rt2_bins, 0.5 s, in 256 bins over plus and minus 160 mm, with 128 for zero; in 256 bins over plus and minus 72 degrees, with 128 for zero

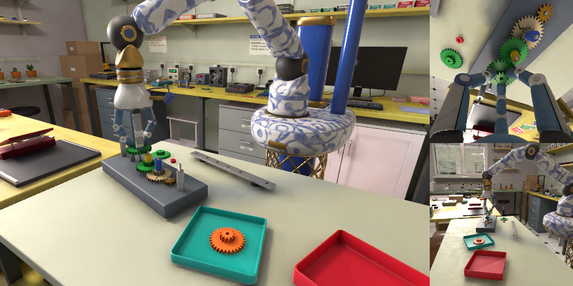R 572 -199 102, -1 0 -100, 100 -4 -1, 21, tips 0 -19 147, 16 9 146, -16 9 146. Camera 945 296 327, -77 -53 -36, -57 82 1

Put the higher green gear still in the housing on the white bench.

0 106 141 156 128 128 126 244 128 130 127 126 127 127 130 127 127
